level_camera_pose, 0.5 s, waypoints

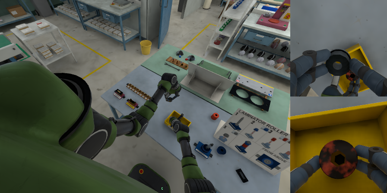R 268 937 410, 38 85 36, 69 0 -72, 43, tips 0 -31 145, 12 30 146, -12 29 146. L 198 768 533, -9 100 -2, 98 9 20, 25, tips 0 22 145, 12 -20 146, -12 -21 146. Base. Camera 1828, 0 81 59, 100 0 0
R567734352538585536569500428043t500500500i500500500m500500500 L549692383491600498598509520025t500500500i500500500m500500500 B500500500

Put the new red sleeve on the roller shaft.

R575717354541585533562500422089t500475500i500523500m500524500 L549692383491600498598509520010t500486495i500511496m500512496
